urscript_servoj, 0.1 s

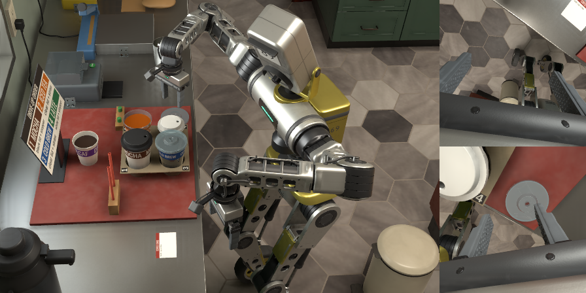R joints 124 87 -109 133 102 -100 21, 292 -325 138, 1 0 -100, 44 -90 0, 59. L joints -22 129 35 102 126 -89 31, 394 314 251, 0 0 -100, 0 -100 0, 110. Torso joints 435. Base. Camera 813 1167 1461, -30 -65 -70, -92 40 3
servoj([2.1677, 1.5132, -1.8998, 2.3204, 1.7749, -1.7389, 0.3629]) # right
rq_move(118) # right
servoj([-0.3838, 2.2475, 0.6063, 1.7790, 2.2028, -1.5527, 0.5357]) # left
rq_move(0) # left
set_torso([0.435])
set_base([0.000, 0.000, 0.0000])

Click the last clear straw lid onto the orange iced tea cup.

servoj([2.0897, 1.6642, -1.9400, 2.3443, 1.6361, -1.7119, 0.2464]) # right
servoj([-0.3851, 2.2477, 0.6058, 1.7786, 2.2016, -1.5517, 0.5353]) # left
set_base([0.000, 0.000, -0.0003])
